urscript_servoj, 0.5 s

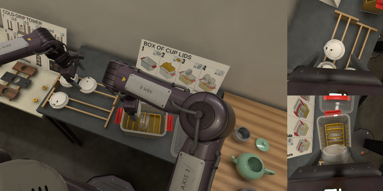R joints 119 0 -119 90 -71 26 71, 471 -2 202, 5 -17 -98, -97 -24 0, 89. L joints 105 57 -123 83 -56 23 -131, 550 327 119, 10 -29 -95, -94 -33 0, 105. Torso joints 748. Base. Camera 150 -119 944, 46 13 -88, 37 -93 6
servoj([2.0781, -0.0065, -2.0760, 1.5710, -1.2467, 0.4514, 1.2468]) # right
rq_move(48) # right
servoj([1.8244, 0.9918, -2.1457, 1.4522, -0.9845, 0.3933, -2.2859]) # left
rq_move(13) # left
set_torso([0.748])
set_base([0.000, 0.000, 0.0000])

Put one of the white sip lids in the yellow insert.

servoj([2.0028, -0.0398, -2.1150, 1.5386, -1.2213, 0.3958, 1.2515]) # right
rq_move(53) # right
servoj([1.7980, 1.0054, -2.1326, 1.4683, -0.9548, 0.3592, -2.2336]) # left
set_base([0.000, 0.000, -0.0002])
